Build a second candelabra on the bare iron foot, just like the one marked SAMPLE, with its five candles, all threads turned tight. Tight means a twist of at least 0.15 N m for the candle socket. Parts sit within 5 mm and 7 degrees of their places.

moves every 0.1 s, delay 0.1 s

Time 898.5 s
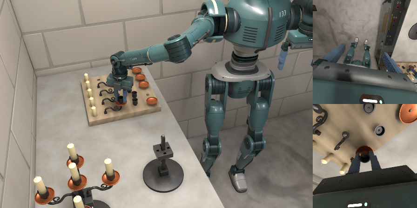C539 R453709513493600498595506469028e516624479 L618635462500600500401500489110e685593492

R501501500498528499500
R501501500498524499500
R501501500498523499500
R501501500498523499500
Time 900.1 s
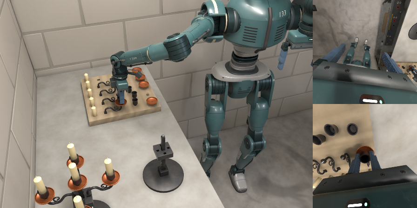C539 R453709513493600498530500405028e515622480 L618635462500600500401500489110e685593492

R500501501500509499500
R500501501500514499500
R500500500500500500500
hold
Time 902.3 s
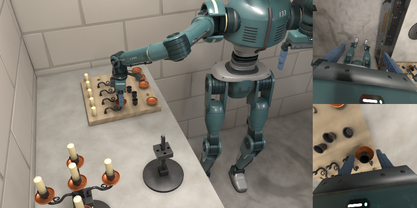C539 R453709513493600497512498401066e515622480 L618635462500600500401500489110e685593492

R502475502
R503474510500495499500
R504481522501490499500
R506493537501487499500
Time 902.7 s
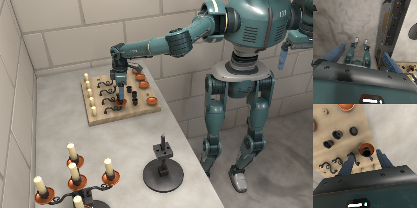C539 R454699516494600497517498402066e516618480 L618635462500600500401500489110e685593492

R509503549500484499500
R510508554500482499500
R510508555501482499500
R510508555501482499500
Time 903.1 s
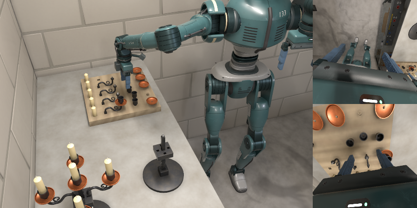C539 R458701538496600497541499409066e507617486 L618635462500600500401500489110e685593492

R509508555501481499500
R509507555502481499500
R510507556502482499500
R510507555501482499500
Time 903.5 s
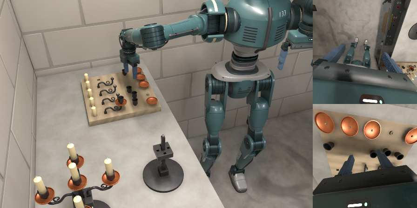C539 R462704562499600498565499424066e493620498 L618635462500600500401500489110e685593492

R509507554501482499500
R508507551502483500500
R508507546502484500500
R506505535501488500500
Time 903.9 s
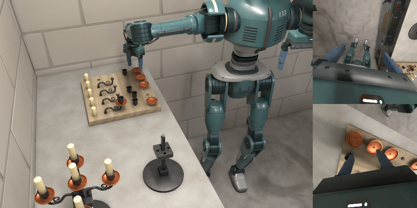C539 R466707586500600499583500444066e482625516 L618635462500600500401500489110e685593492

R505503524501492500500
R503501513
hold
R499500500500500500500
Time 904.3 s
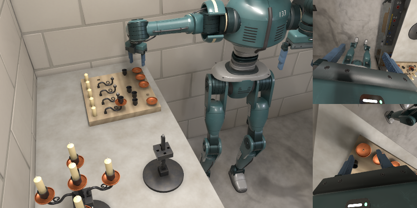C539 R468708595500600500588500452066e478627526 L618635462500600500401500489110e685593492

hold
hold
hold
hold
R498508500500499500500
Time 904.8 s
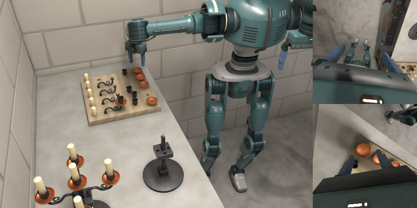C539 R468708595500600500588500453066e478627526 L618635462500600500401500489110e685593492

R496515500500499501500
R497518500500499501500
R499519500
R500517500
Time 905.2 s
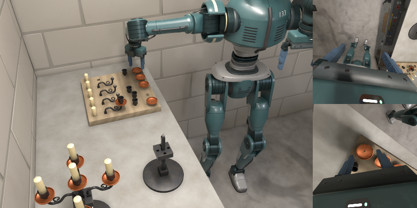C539 R467715595500600500589500454066e477627528 L618635462500600500401500489110e685593492

R500514500
R499508500
hold
R501500500
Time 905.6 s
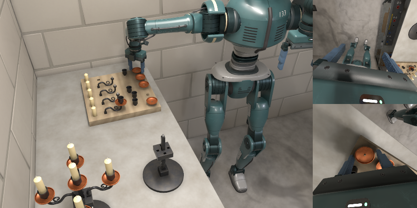C539 R466720595499600500589501454066e477628531 L618635462500600500401500489110e685593492

hold
R500500500500500500460
R500500500500500500460
R500500500500500500460
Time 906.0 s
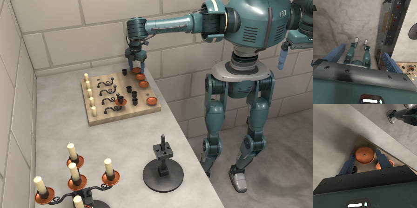C539 R467720595499600500589501454059e477628531 L618635462500600500401500489110e685593492

R500500500500500500460
R500500500500500500490
R500500500500500500490
R500499500500500500490
R500492500
R499484499500498500500
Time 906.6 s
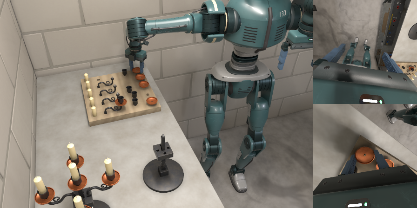C539 R467720595499600500589501454054e477628531 L618635462500600500401500489110e685593492

R495479495501485500500
R489478489501470500500
R482484482501459501500
R477492476501453502500e507500479
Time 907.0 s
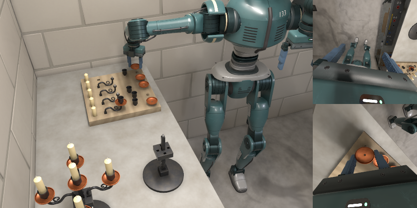C539 R464711592499600501597501476054e478626525 L618635462500600500401500489110e685593492

R475495474501451502500
R475495474501451502500
R475495474500452502500
R477496475500454502500
